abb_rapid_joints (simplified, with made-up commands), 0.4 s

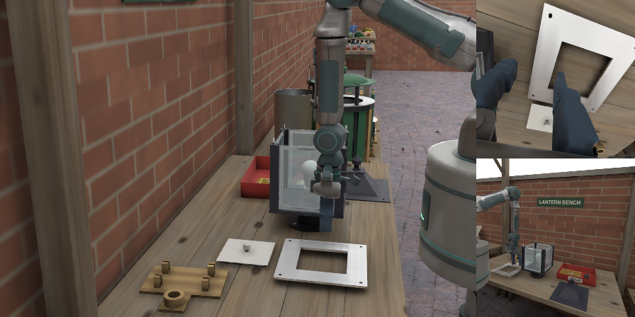R joints 6 54 127 -5 -2 -9, 414 -42 92, 1 0 -100, -14 99 0, 63. Torso joints 327. Base. Camera 169 1271 684, 34 -90 -29, -94 -35 -1
MoveAbsJ [6.3,54.4,127.4,-5.4,-2.3,-8.8], v10, fine, tool0;
g_MoveTo 63.4;
Set_torso [327.1];
Set_base [0.0,0.0,0.0];

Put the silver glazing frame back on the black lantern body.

MoveAbsJ [6.4,55.6,126.8,-2.3,-3.0,-12.4], v40, fine, tool0;
Set_base [0.0,0.1,0.0];
